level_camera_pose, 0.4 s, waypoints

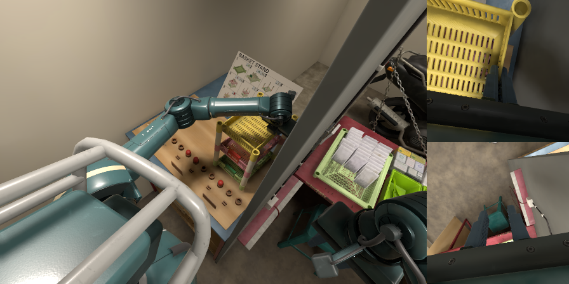R 232 425 54, 0 100 0, -59 0 81, 32. L 275 591 478, 31 90 29, 69 0 -72, 3. Base. Camera 897, 4 82 58, 100 -5 0
R558606263500600500441500581032 L569648370531590529569500428003 B500500500

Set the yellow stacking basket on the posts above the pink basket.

L569648370531590529569500428032
